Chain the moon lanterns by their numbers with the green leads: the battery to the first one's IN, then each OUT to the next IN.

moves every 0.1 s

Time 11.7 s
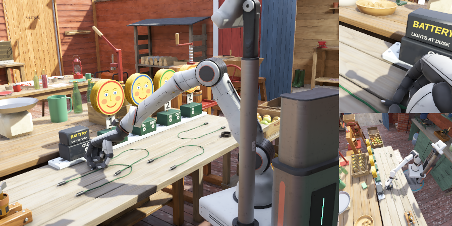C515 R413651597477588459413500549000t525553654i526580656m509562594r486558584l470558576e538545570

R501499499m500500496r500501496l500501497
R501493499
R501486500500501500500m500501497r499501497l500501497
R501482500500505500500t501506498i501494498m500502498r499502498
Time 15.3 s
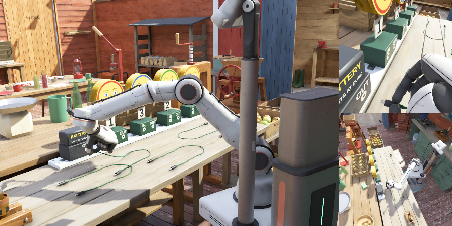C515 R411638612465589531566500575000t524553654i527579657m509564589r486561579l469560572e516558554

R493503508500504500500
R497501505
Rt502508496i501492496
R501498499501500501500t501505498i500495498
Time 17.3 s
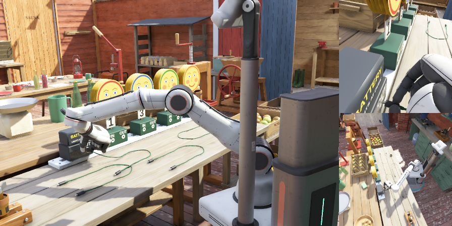C515 R404639618466588533569500573000t524553655i526580657m509564589r486561580l469560572e507568557

Rt502513494i502489494l501499502
R500498502t503518490i504483490l501500501
R498498503t503521489i504481489m500500499
R497498503t504524486i505478486r499500499l500500499
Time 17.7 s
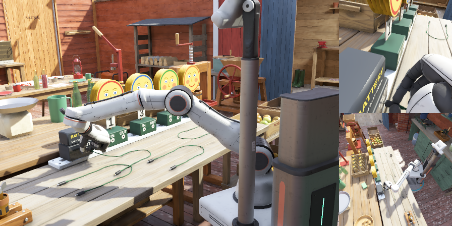C515 R403639619466588532569500573000t524553654i526580657m509564590r486561581l469559573e507569558

R497498504t504526485i505476484l500500499
R496498505t505529483i506473482
R496498505r500501499
R496499505t506528483i506473481
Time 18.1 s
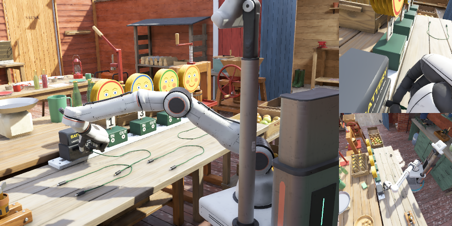C515 R402639619466588532569500572000t523554654i526580657m509564590r485561580l469559572e505571558

R496498505
R495498506
R494498506
R494498506
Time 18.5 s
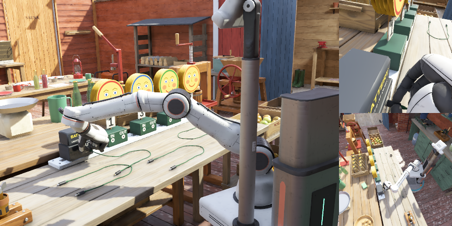C515 R401639620466588532569500572000t522555654i526581657m509564590r486561580l469559572e504572558

hold
hold
hold
R499498503
R502499502
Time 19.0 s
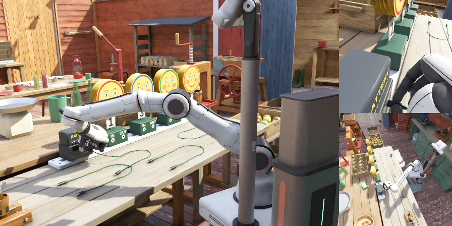C515 R401639620466588533569500572000t521555654i526580657m509564590r486561580l469559572e505572558

R503499501
R503499500
R503499500
hold
Rt506525485i505475483m500500499
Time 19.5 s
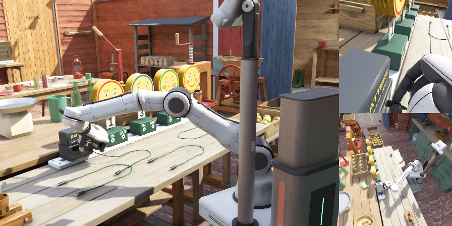C515 R401639620466588532569500573000t522554654i526580657m509564589r486561580l469559572e505571558

Rt507528483i506473481
Rt505521488i504478486
R502499501t501508496i501492496m500500501
Rt500499500i500501500
Rt500499500
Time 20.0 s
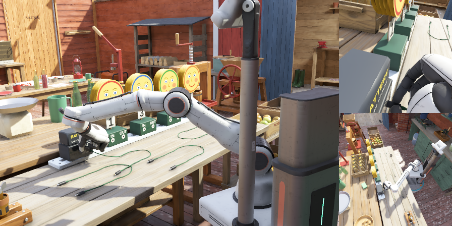C515 R401639620466588533569500573000t522553654i526580657m509564589r486561580l469559572e505571558

Rt500498500i500503500
Rt500498500i499503500
R502499499t501494500i499506500m500499502r500499502l500499502
R506496495t502487502i499510500m500499508r500500505
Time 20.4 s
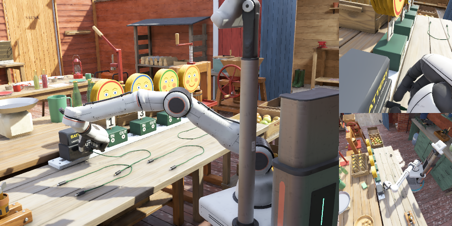C515 R402639620466588533569500573005t522548654i525586657m509563591r486560581l468559573e505571558

R510491491500499500500t502485501i499512499m500499508r500499506l501497507
R513488489500495500500t501491500m500500509r500495506l501499504
R515488488499491500500t500498499m500499508r500496506l502497505
R516489486499488500500r500499506l501498504
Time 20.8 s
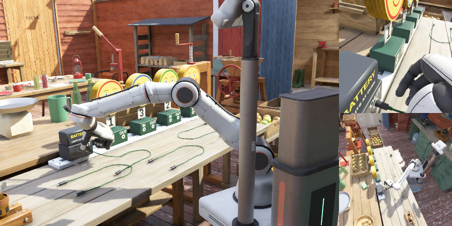C515 R407635615463588529562500579020t524537655i524596656m509562603r486556589l470555580e513561556

R517490486500485500500r500501505l501498504
R517491485500483500500m500500501r500500503
R517492486499482500500r500500502l501501502
R516493487499482500500
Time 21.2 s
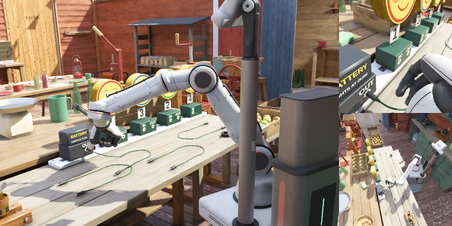C515 R414632609457588518539500592020t524538655i524596656m509561605r486557593l470555584e528548554

R515494489500482500500
R514495488500482500500l500500501
R514496488499482500500
R514497489499481500500
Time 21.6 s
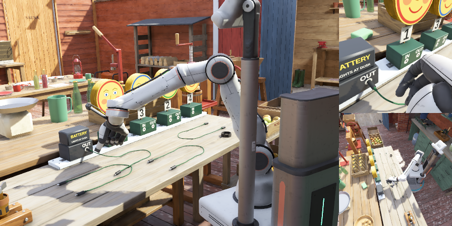C515 R419630603453588506512500599020t524538655i524596656m509561605r486557594l470555585e543540553

R514497490500481500500m500500501
R514498490500481500500
R513498489499482500500
R513499489499482500500
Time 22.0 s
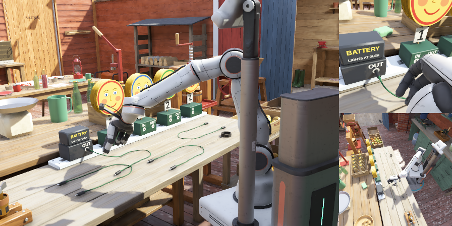C515 R424630598454588493484500599020t524538655i524596656m509561606r486557594l470555585e556536553

R513499489499481500500
R513501490499481500500
R512501490499482500500
R512502490499483500500
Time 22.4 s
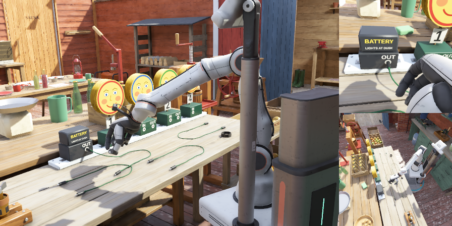C515 R430631593458588480458500591020t524538655i524596656m509561606r486557594l470555585e565534552

R511502491500484500500
R509502492500486500500
R508502493499488500500
R508503493499489500500
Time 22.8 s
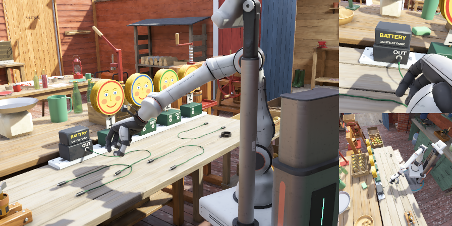C515 R434632589463589472440500580020t524538655i524596656m509561606r486557594l470555585e569533552

R508503493499489500500
R507504493499489500500
R507505493499489500500
R508506493499489500500
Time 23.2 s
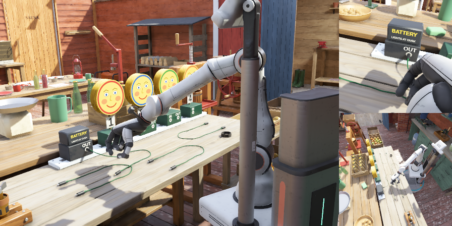C515 R437634586467589467430500571020t524538655i524596656m509561606r486557594l470555585e570533552

R508507493499488501500
R508509492500486501500
R507512493500486500500
R506514494499487500500
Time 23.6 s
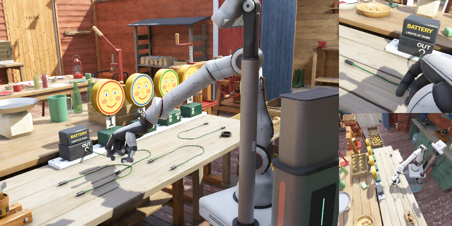C515 R440638583474589462418500557020t524538655i524596656m509561606r486557594l470555585e568534554

R505516496499489501500
R504516497500492501500
R503513498500496500500
R502507499
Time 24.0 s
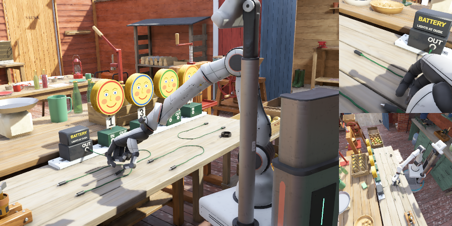C515 R441646582479588458411500546020t524538655i524596656m509561606r486557594l470555585e563534557

hold
hold
hold
R499503499500501500500t501504500i500496500
R498508498500502500500t501505500i500495500
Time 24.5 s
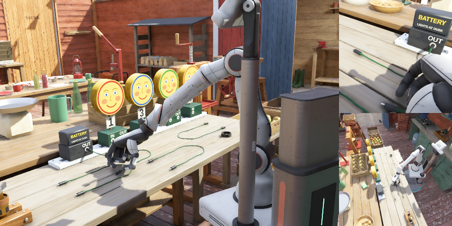C515 R441647581478588458412500547017t524540655i524594656m509561606r486557594l470555585e562535557

R499510499
R500508500i500495500
R501506500t500501500i501495500
R501505500t500501500i501495500
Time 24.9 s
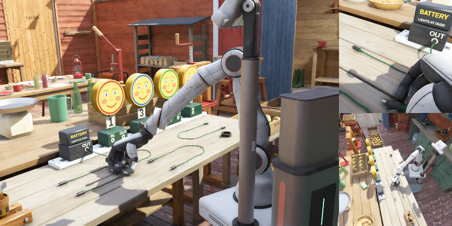C515 R441651581478588459412501548010t524543655i525588656m509561606r486557594l470555585e560535558

Rt500503500i501495500
Rt500503500i500496500
Rt500504500i500496500
Rt499504500i500496500
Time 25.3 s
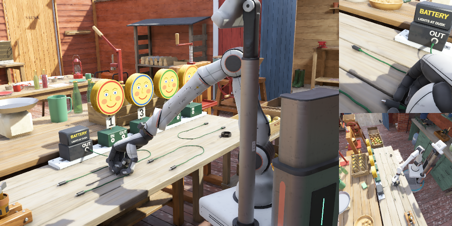C515 R440651581478588459412500548005t525546654i526584656m509561606r486557594l470555585e559535558

Rt499504500i500496500
Rt499504500i500496500
R501501500t500504500i501496500
Rt500499500i500500501
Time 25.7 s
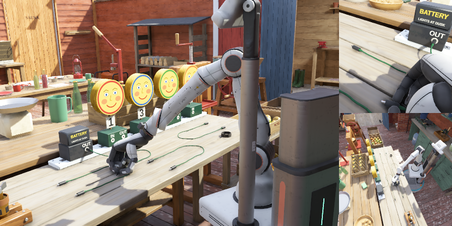C515 R440651581478588459412500548000t525550654i526580657m509561606r486557594l470555585e560535558

Rt500502499i500497499m500500498r500500499l500501499
Rt500506497i501494496m500500495r500500496l501501496
Rt501509496i502492495
Rm500500495r500500496l501501496
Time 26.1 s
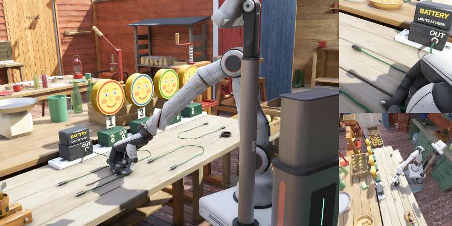C515 R440651581478588459412500548000t525551653i527578655m509561601r486557590l470556581e559535558

R501499500t500509497i501492497m500500495r500500496l501501496
R501493501r500500496
R501486501500501500500t500507498i500494498m500500496r500501496l500501497
R501479503500504501500t501504498i501496498m500500496r500501496l500501497
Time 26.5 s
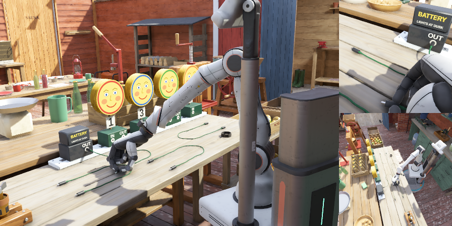C515 R440648582477588459413500549000t524551654i526578656m509562595r486557585l470558576e561535557

R502477505500508500500i501497498m500500496r500501496l500501497
R502476509500511500500i501496498m500500496r499501496l500501497
R502477511500513500500t501506498i501494497m500501497
R502481513501514499500r499502498l500501498
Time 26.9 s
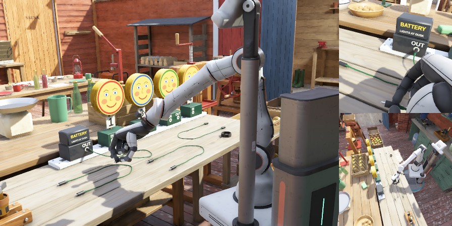C515 R441638586470588463423500563000t524551654i526578656m510562590r486558581l469559573e568534553

R502485513501513499500t501508497i501493496m500502498
R502487514501513500500t501509496i501492496r500502499
R502489513500512500500r500502499
R502491512500512500500i502491496
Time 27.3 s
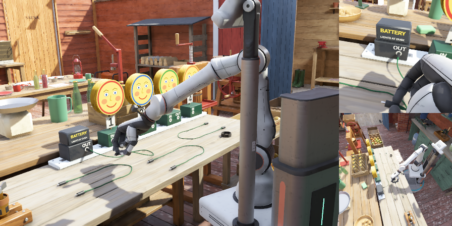C515 R441633592464588469436501577000t524551654i526578656m510564589r486561580l469559572e573533551

R501493513501512500500t502509496
R502493513501512499500
R502494515500513499500
R502494516500514500500
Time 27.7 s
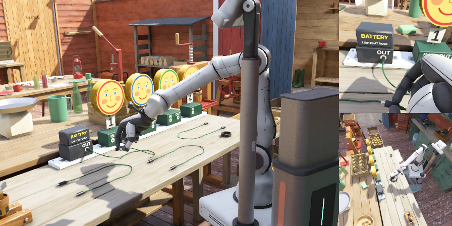C515 R440630598459588476451501587000t525551654i527578656m509564589r486561580l469559572e573533551

R502495516501516500500
R502495518501518499500
R502496520501518499500
R502498520501519500500
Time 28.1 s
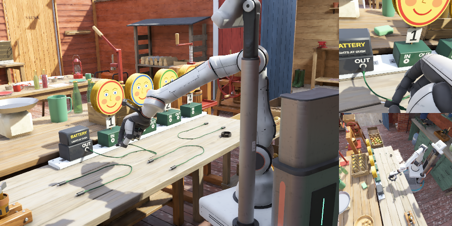C515 R440628606455588488475500597000t525551654i527578656m509564589r486561580l469559572e572533551

R502499520501519500500
R502500519501519499500
R502501519500519499500
R502502519500519500500
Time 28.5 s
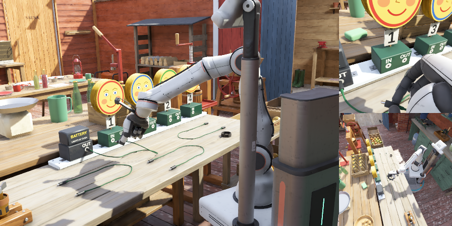C515 R440628615453588501503501600000t525551654i527578656m509564589r486561580l469559572e566534553

R502503519501519500500
R502504519501519499500
R502506519500519499500
R502507520500518500500
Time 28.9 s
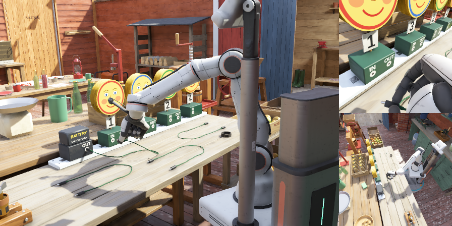C515 R440630625455588514530501595000t525551654i527578656m509564589r486561580l469559572e556536555

R501508520501518500500
R500509521501519499500
R498510520500518499500
R496511520500516500500
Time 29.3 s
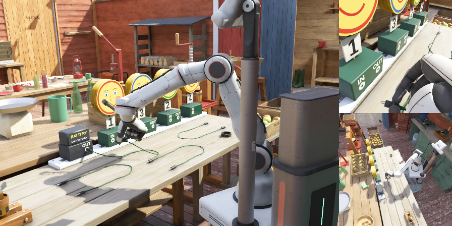C515 R440634633460588524551500586000t525551654i527578656m509564589r486561580l469559572e544540559

R494510519501514500500
R492509517501512500500
R491508515500509500500
R491506513500506500500
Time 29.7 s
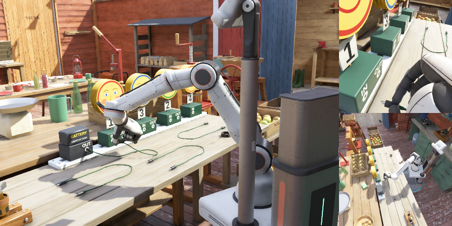C515 R435638642465589531567500574000t525551654i527578656m509564589r486561580l469559572e532547564

R493504509
hold
hold
Rt501507497i500494497
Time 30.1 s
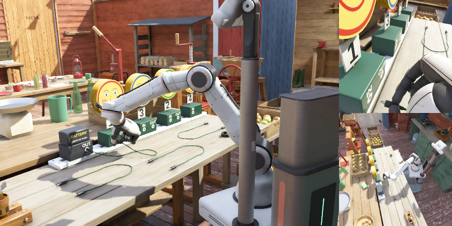C515 R434639643466588532568500573000t525551654i527578656m509564589r486561580l469559572e528549565

Rt501504499i500496499
R499499502i500496498
R495499507500501500500
R493499509t501505498i501495498
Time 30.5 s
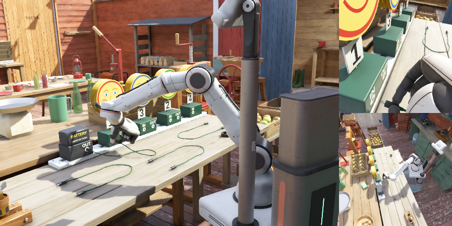C515 R433639645466588532568500573000t525551655i526578657m510564589r486561580l469559572e527550566

R493499507
R496498505
R497499503
R498499503
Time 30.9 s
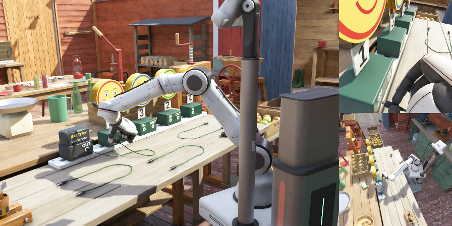C515 R430639647466589532569500573000t525551655i526578657m510564589r486561580l469559572e525553567

R498499502
hold
R500498500
Rt501506498i501495497
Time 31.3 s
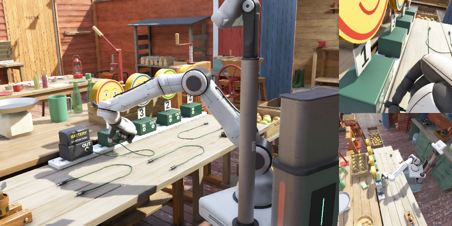C515 R429639648466588532569500573000t525551655i526578657m510564589r486561580l469559572e524553567

hold
Rt501507497i501494497
Rt502513494i502488493m500499502r500499501l501499502
R501498501t503521489i504481488m500499503r500499502
R501497502t504529483i506474482m500500502r500500501
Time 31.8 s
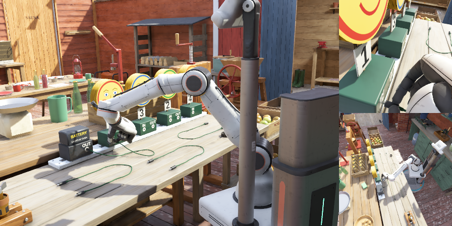C515 R429639648466588532568500573000t525551655i526578657m510563591r486560581l469558574e524553567

R499498503t504530482i506473481m500501500r500501499l500501500
R498498503t505530482i506472480m500501498l500501499
R497498504t505530482
R497497504r499500499
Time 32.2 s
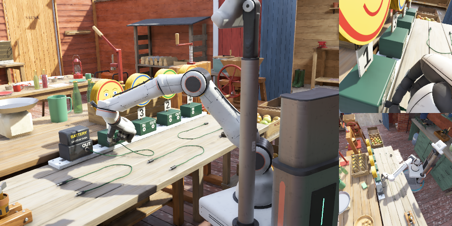C515 R428639649466589532569500573000t524552655i526578657m510564589r486561580l469559573e523554568

R496497504
R496497504
R496497504
R495497505
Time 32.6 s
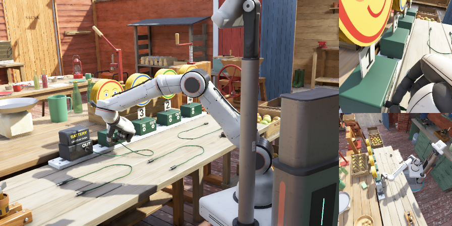C515 R428639649466589532569500573000t524552655i526578657m510564589r485561580l469559573e522555568

R494498506
R494498506
hold
hold
R499499503
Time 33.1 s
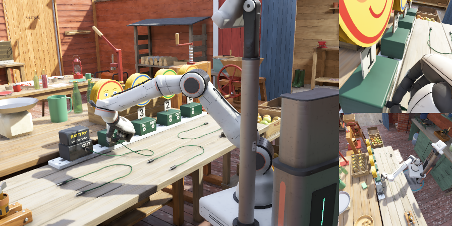C515 R427639649466589532569500572000t522553654i526578658m510564589r485561580l469559573e522555569

R501499501
R503499500
R503499500
R503499500
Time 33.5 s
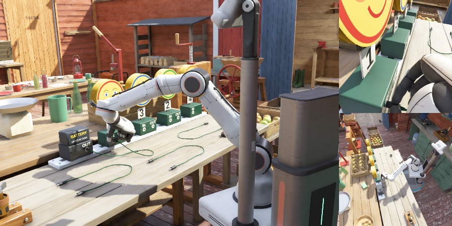C515 R427639649466588532569500573000t522552655i527578658m510564589r485561580l469559573e523554568

R503499500
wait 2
R502499500t505527484i505474482
R501499501t502513494i502487493
Rt500499500i500500501
